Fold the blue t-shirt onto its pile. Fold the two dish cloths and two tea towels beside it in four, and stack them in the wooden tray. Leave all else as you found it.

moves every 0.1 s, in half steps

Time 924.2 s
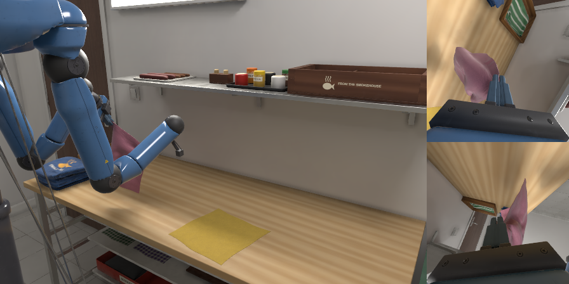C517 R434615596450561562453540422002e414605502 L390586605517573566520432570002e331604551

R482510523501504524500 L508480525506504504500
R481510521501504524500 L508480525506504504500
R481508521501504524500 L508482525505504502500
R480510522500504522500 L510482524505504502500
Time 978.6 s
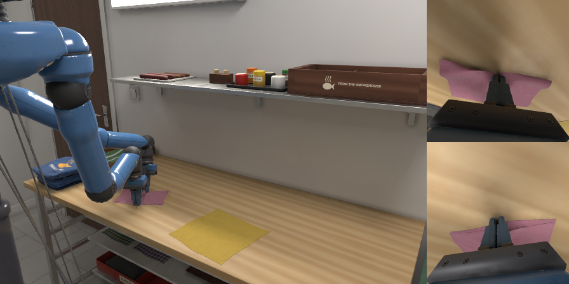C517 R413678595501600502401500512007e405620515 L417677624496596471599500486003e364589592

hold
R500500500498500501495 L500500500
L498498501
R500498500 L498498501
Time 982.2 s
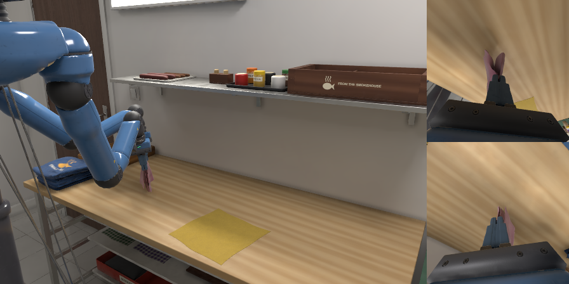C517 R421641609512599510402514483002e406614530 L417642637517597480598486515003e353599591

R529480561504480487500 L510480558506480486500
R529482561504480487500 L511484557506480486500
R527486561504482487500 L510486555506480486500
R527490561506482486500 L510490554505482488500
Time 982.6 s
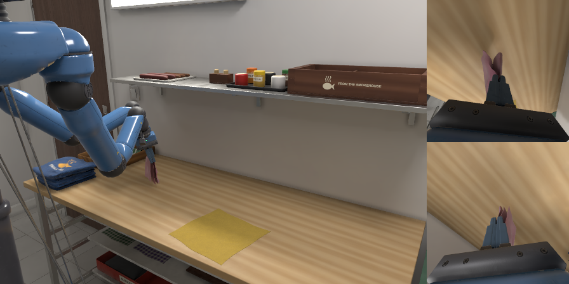C517 R429637625521596515409525468002e408608539 L419638651531595489592474530003e352596596

R526492559506482486500 L509492552505482488500
R525494557505484488500 L510492551506482486500
R523494558505484488500 L510494551507484487500
R523494558506484486500 L510494551505484488500
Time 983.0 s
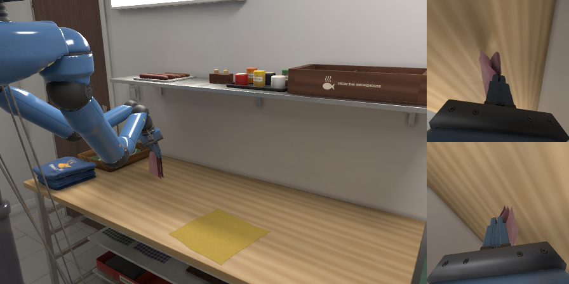C517 R434636638528593522416535458002e409602547 L422637663540591497584464540003e351593600

R523494558506486486500 L513494552507484487500
R524496560504486487500 L511496553507484487500
R525496561505486488500 L511496553507484487500
R524496560507486487500 L513496552507484487500
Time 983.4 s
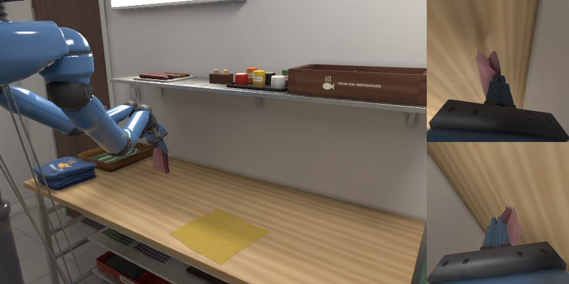C517 R439635650534590527424543451002e410594555 L424636673548588506576456547003e351589604

R520496553507488487500 L513496547508486489500
R516498544506492490500 L508498538507490492500
R510498533505494493500 L506498529505492493500
R507498523504494494500 L505498518504494495500
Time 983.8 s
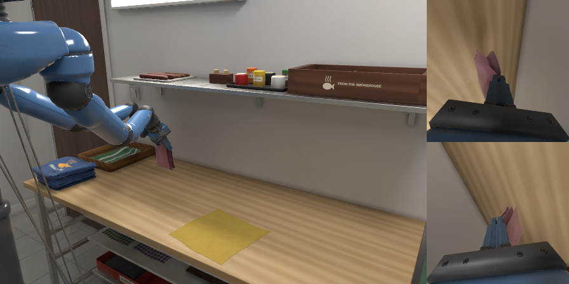C517 R443635660538586534431551448002e411587560 L427636683553584514569448551003e352585607

R504498512 L502498508
hold
hold
hold
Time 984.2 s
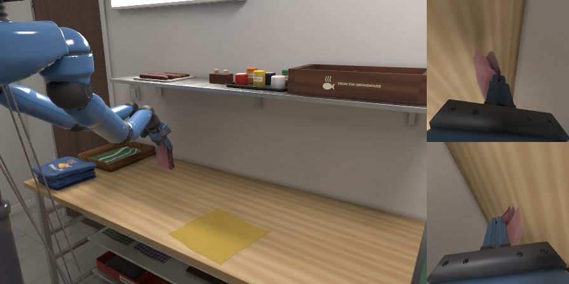C517 R444635661539585535433552447002e411585561 L427636684553583515568447551003e352584608

hold
hold
hold
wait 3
B499501498
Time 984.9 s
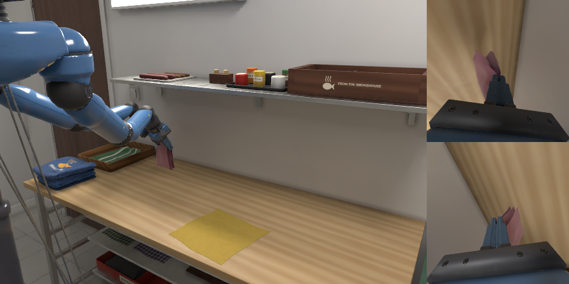C517 R444635661539585535433552447002e411586561 L427636684553583515568447551003e352584608

B497505495
L500498500 B495510491
B493515486
B490519482
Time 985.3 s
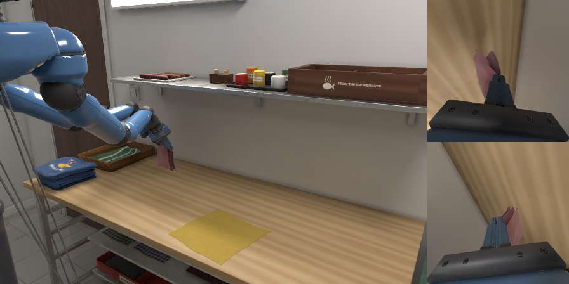C517 R444635658540585533431552450002e408586560 L428636681553583514570447549003e351584608

B488523479
B487527476
B485530472
B484533469
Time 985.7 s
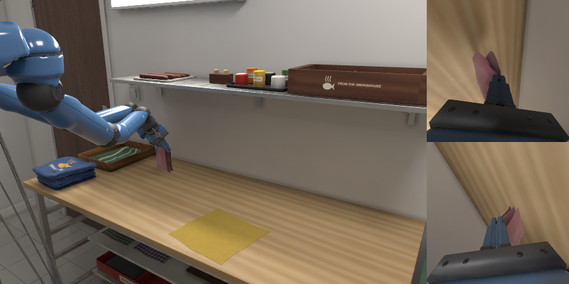C517 R443635652543585530428552454002e400586557 L428636677554583510573447544003e346584609

B482536466
B481539464
B480542462
B479544459
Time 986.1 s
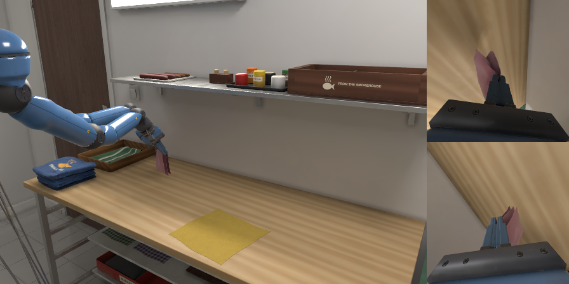C517 R439635642546585525423552464002e387586553 L428636668555583503578447534003e339584611

B478546457
B477547456
B477549455
B477550454
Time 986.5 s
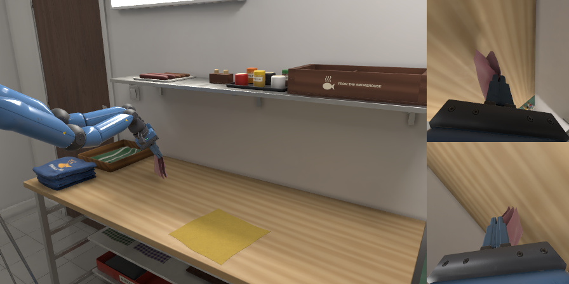C517 R435635631549585518419552475002e370586550 L427635658555583495582447523003e331584614

B476550454
B476549454
B476549454
B477549455
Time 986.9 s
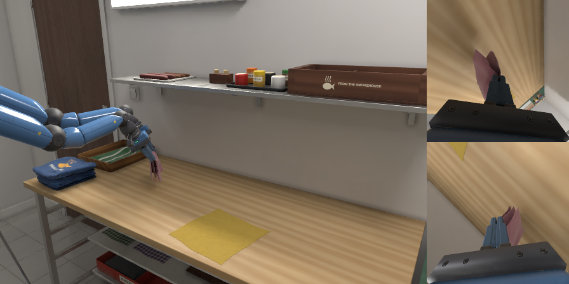C517 R428635620551585511416552487002e353586549 L425635648554583487584447511003e323584618

B477548456
B478547457
B479545458
B480543460
